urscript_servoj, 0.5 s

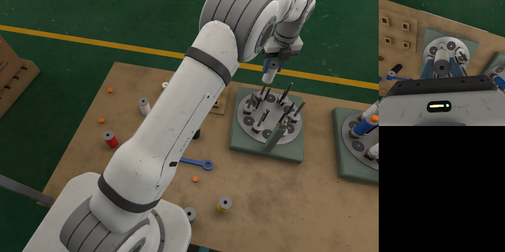R joints 18 54 65 0 61 -45, 716 -210 1018, 0 -1 -100, 46 -89 0, 39. Torso joints 611. Base. Camera 71 -148 1605, 47 19 -86, 36 -93 -1
servoj([0.3080, 0.9415, 1.1294, -0.0055, 1.0693, -0.7835])
rq_move(165)
set_torso([0.611])
set_base([0.000, 0.000, 0.0000])

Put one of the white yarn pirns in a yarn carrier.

servoj([0.3093, 1.0467, 1.1473, -0.0058, 0.9473, -0.7840])
rq_move(255)
